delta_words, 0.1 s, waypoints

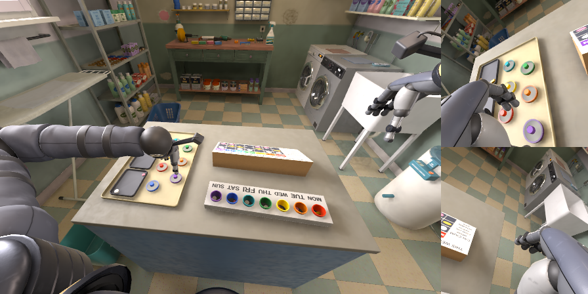R 385 217 327, 0 100 0, 34 0 94, 96, tips 15 -12 123, 21 106 124, 4 106 125, -13 107 122, -28 104 102. L -165 445 399, 0 100 0, 25 0 -97, 60, tips 15 -11 124, 23 -84 126, 6 -87 125, -10 -40 66, -21 -39 59. Base. Head 20 42. Camera 556, 0 67 74, 100 0 0

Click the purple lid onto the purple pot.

R right 1 L left 22 down 41 away 12 tipaway 0 close 27t500485500i500516500m500516500r500500500l499500500 B499500499 E497500
